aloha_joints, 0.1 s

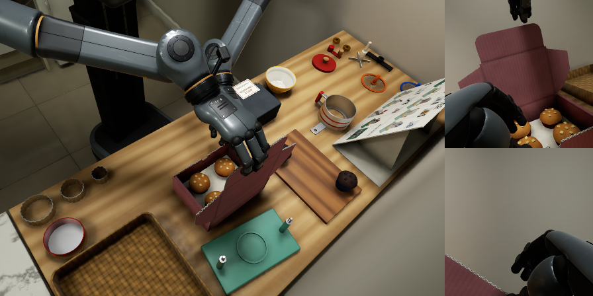R joints 64 84 -68 108 34 -46 81, 706 -307 317, 42 3 -91, 89 -18 41, 29, tips 17 24 124, 26 69 125, 6 69 125, -15 69 121. L joints 88 26 -113 94 -2 -42 147, 569 -184 122, 21 -49 -85, -92 18 -34, 26, tips 17 -26 123, 25 -68 125, 6 -68 124, -14 -68 121. Torso joints 728. Base. Camera 819 -636 819, -26 51 -82, 78 62 13
[1.539, 0.461, -1.965, 1.638, -0.033, -0.742, 2.574, 0.27, 0.017, -0.026, 0.123, 0.025, -0.068, 0.125, 0.006, -0.068, 0.124, -0.014, -0.068, 0.121, 1.124, 1.463, -1.183, 1.890, 0.601, -0.798, 1.412, 0.30, 0.017, 0.024, 0.124, 0.026, 0.069, 0.125, 0.006, 0.069, 0.125, -0.015, 0.069, 0.121, 0.728, 0.000, 0.000, 0.000]

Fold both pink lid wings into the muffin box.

[1.536, 0.457, -1.964, 1.628, -0.034, -0.738, 2.573, 0.27, 0.017, -0.026, 0.123, 0.025, -0.068, 0.125, 0.006, -0.068, 0.124, -0.015, -0.068, 0.121, 1.124, 1.462, -1.183, 1.889, 0.602, -0.798, 1.411, 0.30, 0.017, 0.024, 0.124, 0.025, 0.069, 0.125, 0.006, 0.069, 0.125, -0.015, 0.070, 0.120, 0.728, 0.000, 0.000, 0.000]
